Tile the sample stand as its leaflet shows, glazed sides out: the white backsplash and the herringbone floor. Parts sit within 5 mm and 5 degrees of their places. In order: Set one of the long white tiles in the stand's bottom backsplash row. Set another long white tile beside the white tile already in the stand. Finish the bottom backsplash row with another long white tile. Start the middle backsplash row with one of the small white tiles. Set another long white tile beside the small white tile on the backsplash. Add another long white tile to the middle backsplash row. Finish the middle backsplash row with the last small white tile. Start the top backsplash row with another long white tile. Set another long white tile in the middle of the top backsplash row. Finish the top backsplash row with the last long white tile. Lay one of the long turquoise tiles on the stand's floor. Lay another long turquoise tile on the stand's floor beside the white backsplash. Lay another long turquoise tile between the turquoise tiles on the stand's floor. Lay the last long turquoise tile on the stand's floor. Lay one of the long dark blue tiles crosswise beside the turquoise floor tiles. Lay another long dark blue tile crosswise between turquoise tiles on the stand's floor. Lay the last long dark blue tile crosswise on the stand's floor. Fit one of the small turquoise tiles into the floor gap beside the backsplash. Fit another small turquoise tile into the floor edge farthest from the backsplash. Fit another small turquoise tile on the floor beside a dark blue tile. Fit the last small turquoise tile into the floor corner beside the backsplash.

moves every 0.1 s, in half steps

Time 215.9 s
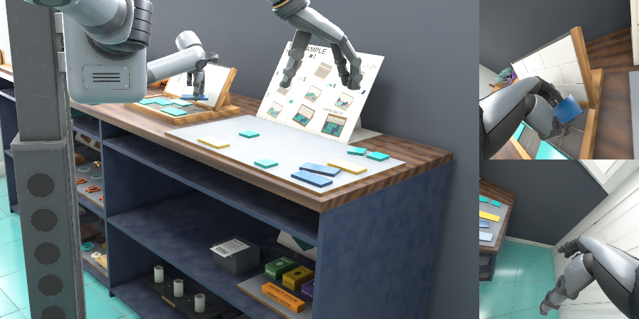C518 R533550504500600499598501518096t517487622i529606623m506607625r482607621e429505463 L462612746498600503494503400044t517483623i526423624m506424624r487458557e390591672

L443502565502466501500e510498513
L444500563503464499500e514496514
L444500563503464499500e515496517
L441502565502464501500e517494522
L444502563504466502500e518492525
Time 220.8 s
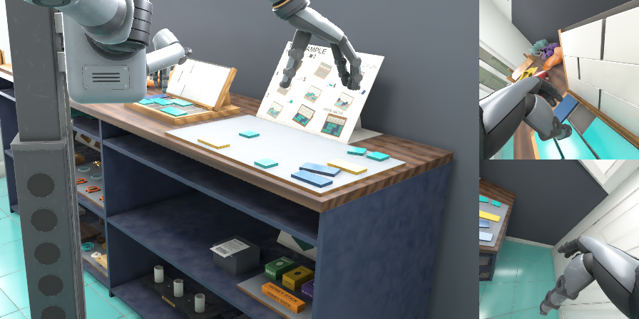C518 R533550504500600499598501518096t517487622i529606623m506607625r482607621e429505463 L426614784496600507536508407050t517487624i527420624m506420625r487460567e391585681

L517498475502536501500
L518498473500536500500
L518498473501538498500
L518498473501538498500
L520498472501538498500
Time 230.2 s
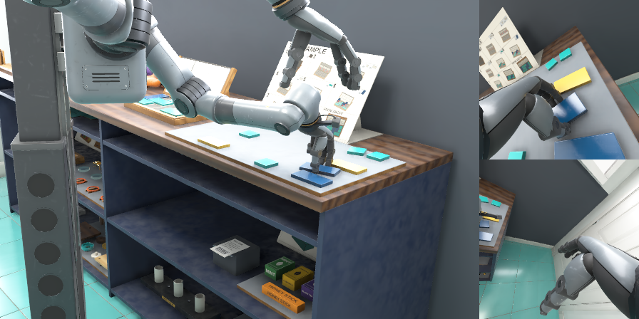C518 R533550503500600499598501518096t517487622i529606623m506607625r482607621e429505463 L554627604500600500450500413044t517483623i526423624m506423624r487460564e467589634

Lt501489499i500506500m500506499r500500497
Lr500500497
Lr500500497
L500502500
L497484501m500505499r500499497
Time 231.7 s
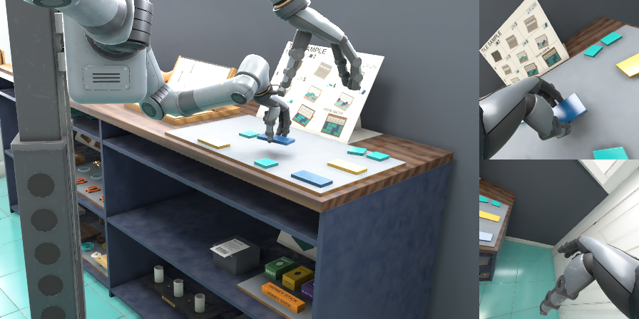C518 R533550504499600499598501518096t517487622i529606623m506607625r482607621e429505463 L524617641500600499443499418044t517483624i526423625m506423624r487458556e439599663

L433498585501498503500e418496548
L432496587501494503500e417490544
L433496585502490501500e415486539
L434498583502488501500e416484531
L433498585500486500500e415482523
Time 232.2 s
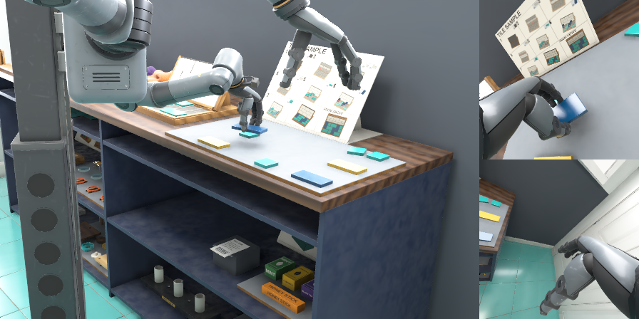C518 R533550504499600499598501518096t517487622i529606623m506607625r482607621e429505463 L507616662500600499448499414044t517483624i526423625m506423624r487458556e415596674

L433498585500484500500e417480518
L430496586502480501500e420476511
L431496584502478501500e426476502
L433496585502476501500e431478495
L433498585501472503500e441482491
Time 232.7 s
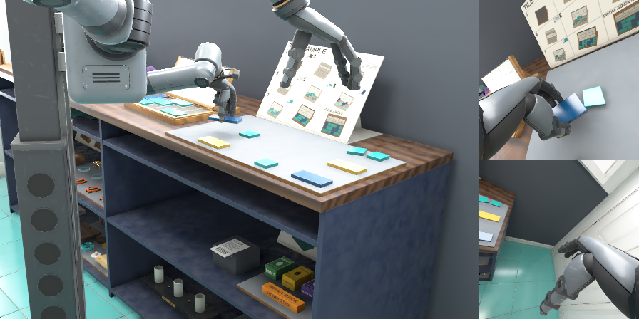C518 R533550504500600499598501518096t517487622i529606623m506607625r482607621e429505463 L489615686500600499465499406044t517483624i526423625m506423624r487458556e393590676

L433498585500470500500e445482486
L433498585500468500500e453486483
L431496584502464501500e464492481
L434498581502462501500e476496484
L438498578502462501500e484498487
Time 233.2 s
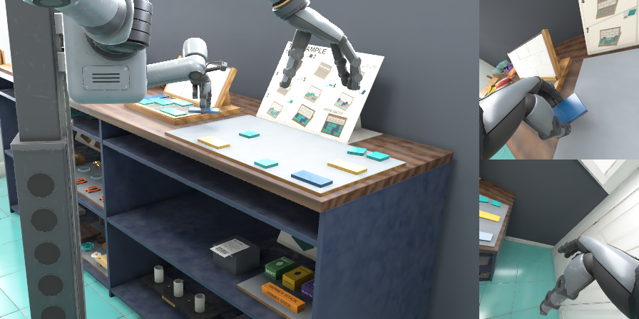C518 R533550504500600499598501518096t517487622i529606623m506607625r482607621e429505463 L469615711500600499499499400044t517483624i526423625m506423624r487458556e382587672

L442498573501462503500e494502489
L443498570501462503500e500504494
L447498565500464500500e505504498
L447498565500462500500
L451496562502462501500
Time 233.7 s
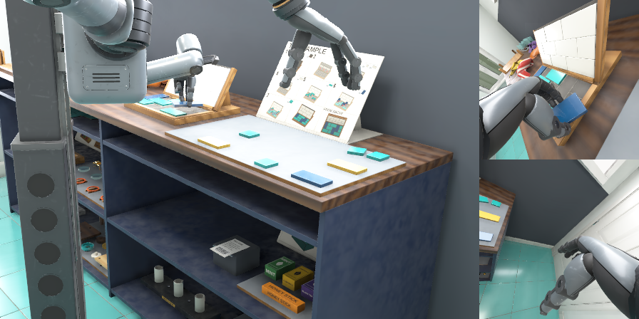C518 R533550504500600499598501518096t517487622i529606623m506607625r482607621e429505463 L455614728500600499531499405044t517483624i526423625m506423624r487458556e382588670

L454498559501464503500t500489499i500506499r500499500
L451498562501462503500
L447498567502464501500e515498517
L443502572500470500500e508492518
L442510573500476500500e504490517
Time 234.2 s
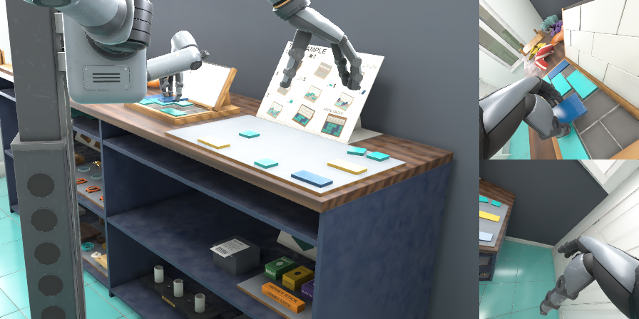C518 R533550504500600499598501518096t517487622i529606623m506607625r482607621e429505463 L439614747500600498562499422044t516484624i526424625m506423624r486457556e386589673

L459520552502486501500e499494508
L477528530
L491520511
L497508501
hold
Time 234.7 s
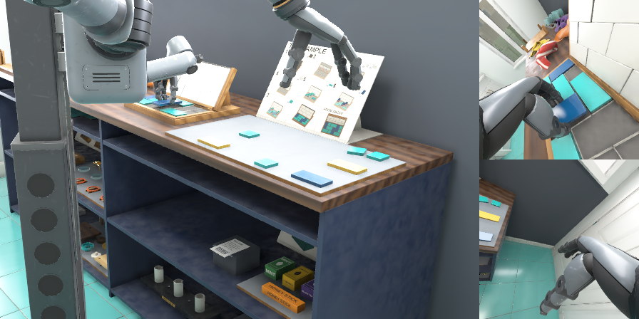C518 R533550504500600499598501518096t517487622i529606623m506607625r482607621e429505463 L434619753499600499565500424044t516484624i526424625m506423624r486457556e386588674

L500500500
hold
L500500500
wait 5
L501502498500498500500
L499504497501498503500
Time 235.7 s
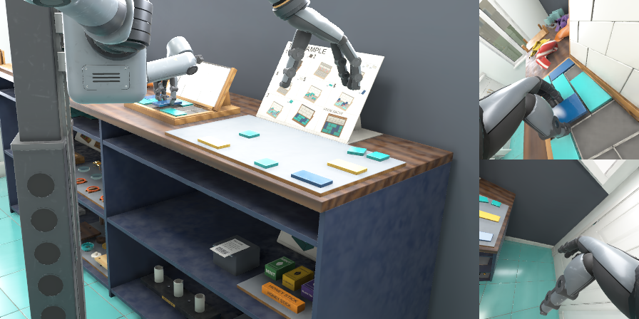C518 R533550504500600499598501518096t517487622i529606623m506607625r482607621e429505463 L434620753499600499566500425044t516484624i526424625m506423624r486457556e386588674

L499504497501498503500
Lt502492499i500504499m500504499
L500502500t501497500i500501500m500501500
Lt500501500i500499500m500499500
Lt499501500i500499500
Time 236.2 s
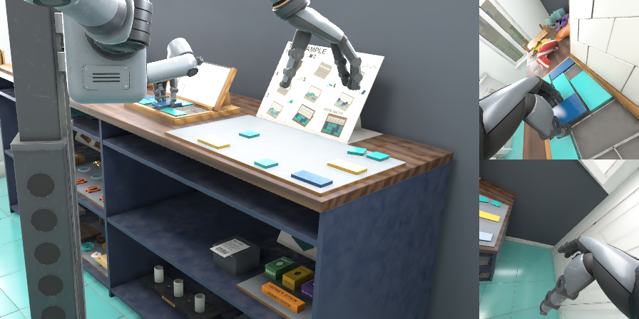C518 R533550504500600499598501518096t517487622i529606623m506607625r482607621e429505463 L434621753498600500566501425046t516485624i526422625m506422625r486457556e386588673

Lt499502500i500498500m500498500
Lt500502500i500498500m500497500
Lt500503500i500497500r500502504
Lt501502500r500503506
Lt501501500r500502507
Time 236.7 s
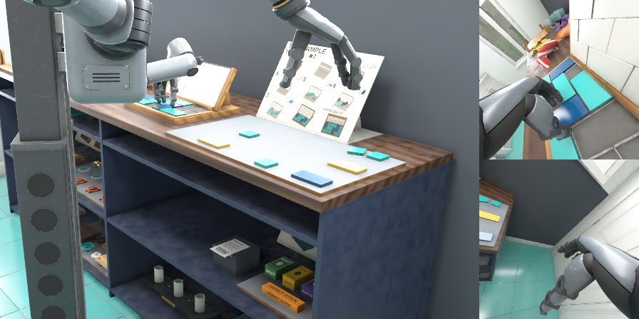C518 R533550504500600499598501518096t517487622i529606623m506607625r482607621e429505463 L434620753498600500566501425052t516488624i527419625m506419624r487460561e386588673

Lt501500500r500500506
Lr500500504
hold
Lr500500501
L501496498r500500501
L502480496
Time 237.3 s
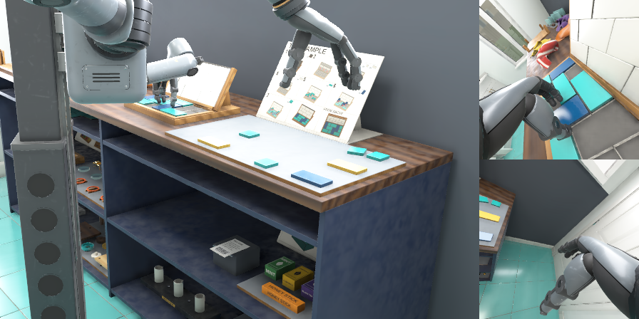C518 R533550504500600499598501518096t517487622i529606623m506607625r482607621e429505463 L434620753498600500566501425052t517488624i527419625m506419624r487460566e386588673

L506466490t500501500i500499500m500499500
L526466463500506500500
L546476435500512500500i500499500m500499500e498506488
L556488417500520500500e492506484
L557496413500528500500e489506480
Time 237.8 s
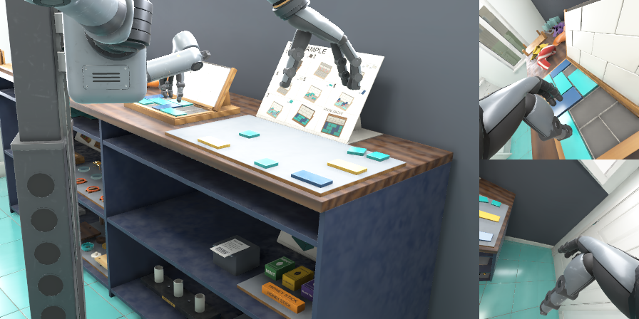C518 R533550504500600499598501518096t517487622i529606623m506607625r482607621e429505463 L443613740498600501559501420054t517488624i527418625m506418624r487460567e385589672

L558502411498534499500e488504482
L560502412498536499500e489502485
L560502412498536499500e493500491
L560502412498536499500e497500497
L560504412500536500500e501500503
